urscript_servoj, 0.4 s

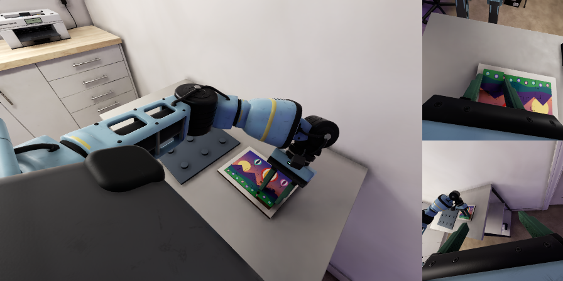R joints 43 65 42 131 106 -100 -148, 360 -377 356, 62 46 -64, 31 -89 -34, 110. L joints 106 17 -94 69 -71 104 -132, 468 105 41, -57 6 -82, 11 99 0, 45. Torso joints 414. Base. Head 44 45. Camera 168 56 503, 51 49 -71, 70 -72 0
servoj([0.7440, 1.1325, 0.7374, 2.2823, 1.8425, -1.7500, -2.5747]) # right
rq_move(0) # right
servoj([1.8511, 0.2893, -1.6478, 1.2117, -1.2346, 1.8115, -2.3002]) # left
rq_move(151) # left
set_torso([0.414])
set_base([0.000, 0.000, 0.0000])
set_head([0.7687, 0.7841])

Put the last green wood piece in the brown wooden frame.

servoj([1.8479, 0.2902, -1.6491, 1.2130, -1.2413, 1.8051, -2.3023]) # left
rq_move(169) # left
